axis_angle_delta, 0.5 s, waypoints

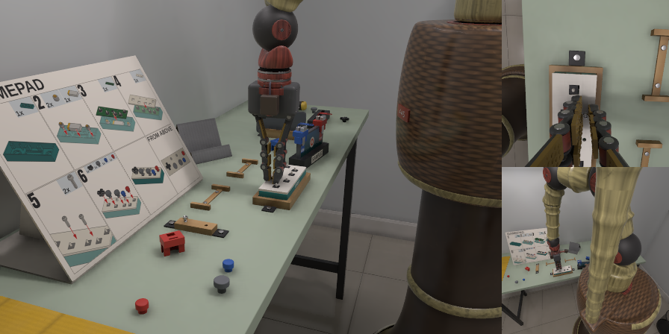R 491 83 52, 0 0 -100, 95 -32 0, 8. Base. Camera 586 939 382, -6 -94 -35, -100 6 0

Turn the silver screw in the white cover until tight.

position: 0.4 -0.6 -0.1; rotation: 0.00 0.00 -1.00 64.6; gripper: 0.6
base: 0.0 0.0 0.0
